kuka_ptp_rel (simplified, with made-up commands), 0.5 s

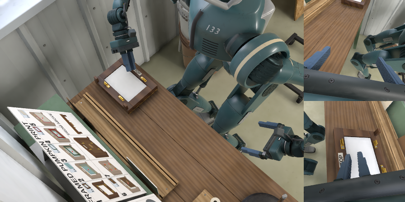R joints 20 75 -44 128 -82 39 -86, 346 -162 75, 20 74 -64, 84 21 50, 16. L joints -52 12 69 130 -67 105 -87, 124 343 106, 38 -74 -56, -91 -41 -7, 110. Torso joints 329. Base. Camera 574 649 1307, -16 -45 -88, -87 49 -9

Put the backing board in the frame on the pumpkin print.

R: PTP_REL {A1 18.22, A2 -13.72, A3 1.75, A4 -12.29, A5 2.83, A6 23.38, A7 10.64}
